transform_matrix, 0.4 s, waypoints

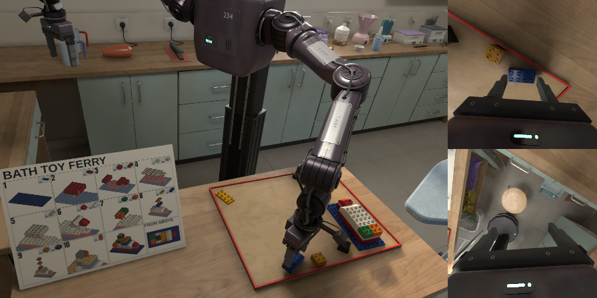R 513 -369 362, 0 0 -100, 0 -100 0, 110. L 457 553 54, 0 0 -100, 99 -12 0, 63. Base. Camera 1053 685 779, -68 -46 -57, -60 79 8
right matrix: 1.000 0.000 -0.002 0.513 0.000 -1.000 0.001 -0.369 -0.002 -0.001 -1.000 0.362; gripper: 0.110
left matrix: 0.121 0.993 0.000 0.457 0.993 -0.121 -0.001 0.553 -0.001 0.001 -1.000 0.054; gripper: 0.063
base: 0.000 0.000 0.000

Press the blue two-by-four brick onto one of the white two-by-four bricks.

right matrix: 1.000 0.000 -0.001 0.513 0.000 -1.000 0.002 -0.368 -0.001 -0.002 -1.000 0.362
left matrix: 0.106 0.994 -0.002 0.456 0.994 -0.106 -0.002 0.554 -0.002 -0.001 -1.000 0.041
base: 0.000 0.000 -0.001
